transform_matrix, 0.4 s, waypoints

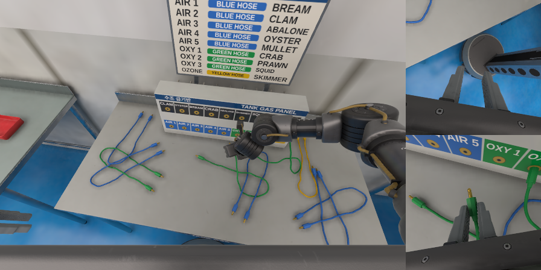R 543 -132 96, 46 10 -88, 31 -95 6, 15. L 222 491 236, 9 -54 -84, -75 -59 30, 30. Base. Head 0 54. Camera 123 0 791, 58 0 -81, 0 -100 0
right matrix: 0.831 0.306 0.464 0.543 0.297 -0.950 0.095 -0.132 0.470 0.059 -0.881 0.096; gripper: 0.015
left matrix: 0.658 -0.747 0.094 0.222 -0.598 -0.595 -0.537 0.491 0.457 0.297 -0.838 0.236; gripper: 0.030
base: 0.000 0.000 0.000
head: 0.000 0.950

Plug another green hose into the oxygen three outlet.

right matrix: 0.872 -0.129 0.472 0.546 -0.047 -0.982 -0.181 -0.274 0.487 0.136 -0.863 0.091; gripper: 0.000
head: -0.002 0.952
